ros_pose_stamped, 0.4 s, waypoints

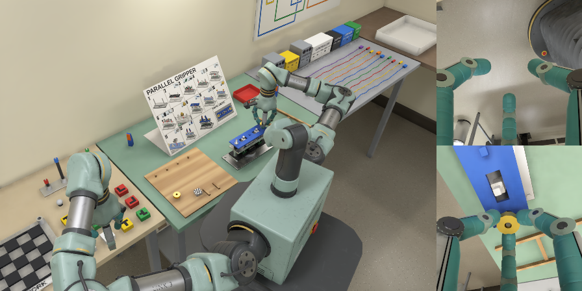R 326 -513 127, 0 0 -100, 45 -89 0, 22, tips 0 -20 146, 16 9 147, -16 9 147. L 353 320 299, 0 0 -100, 0 -100 0, 50, tips 0 33 147, 29 -16 147, -29 -17 146. Base. Camera -174 647 1130, 39 -63 -67, -84 -55 3
right_pose: {position: {x: 0.3255, y: -0.5127, z: 0.1270}, orientation: {x: 0.972, y: 0.234, z: 0.000, w: 0.000}}
right_gripper: {position: 0.0218}
right_thumb: {thumb_x: 0.0000, thumb_y: -0.0200, thumb_z: 0.1465}
right_index: {index_x: 0.0160, index_y: 0.0086, index_z: 0.1465}
right_middle: {middle_x: -0.0163, middle_y: 0.0086, middle_z: 0.1467}
left_pose: {position: {x: 0.3534, y: 0.3204, z: 0.2985}, orientation: {x: -1.000, y: 0.000, z: 0.001, w: 0.001}}
left_gripper: {position: 0.0501}
left_thumb: {thumb_x: 0.0000, thumb_y: 0.0332, thumb_z: 0.1468}
left_index: {index_x: 0.0286, index_y: -0.0163, index_z: 0.1466}
left_middle: {middle_x: -0.0287, middle_y: -0.0165, middle_z: 0.1461}
base: {forward: 0.0000, left: 0.0000, turn_left: 0.000}

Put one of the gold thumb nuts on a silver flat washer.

right_pose: {position: {x: 0.3252, y: -0.5130, z: 0.1247}, orientation: {x: 0.991, y: 0.131, z: -0.001, w: 0.000}}
right_gripper: {position: 0.0068}
right_thumb: {thumb_x: 0.0000, thumb_y: -0.0118, thumb_z: 0.1433}
right_index: {index_x: 0.0088, index_y: 0.0018, index_z: 0.1425}
right_middle: {middle_x: -0.0086, middle_y: 0.0027, middle_z: 0.1430}
left_pose: {position: {x: 0.3531, y: 0.3205, z: 0.2986}, orientation: {x: -1.000, y: 0.000, z: 0.001, w: 0.000}}
left_gripper: {position: 0.0505}
left_thumb: {thumb_x: 0.0000, thumb_y: 0.0334, thumb_z: 0.1469}
left_index: {index_x: 0.0289, index_y: -0.0164, index_z: 0.1467}
left_middle: {middle_x: -0.0287, middle_y: -0.0166, middle_z: 0.1460}
base: {forward: 0.0000, left: -0.0001, turn_left: 0.000}
